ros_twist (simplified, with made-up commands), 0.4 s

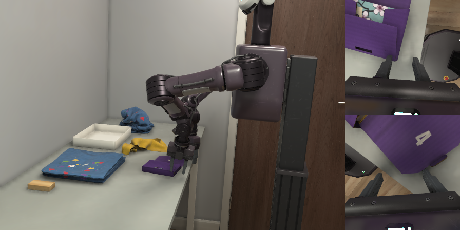R 357 -280 18, 2 1 -100, 79 -61 1, 88. L 355 -60 34, 13 -19 -97, -99 -10 -11, 44. Base. Camera -5 1553 636, 23 -95 -21, -97 -25 5

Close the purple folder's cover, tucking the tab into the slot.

right_twist: {linear: {x: -0.001, y: 0.001, z: 0.014}, angular: {x: 0.16, y: -0.12, z: 0.01}}
right_gripper: {position: 0.086}
left_twist: {linear: {x: -0.001, y: 0.000, z: 0.000}, angular: {x: 0.00, y: 0.00, z: 0.00}}
left_gripper: {position: 0.044}
cmd_vel: {linear: {x: 0.000, y: 0.000}, angular: {z: 0.000}}
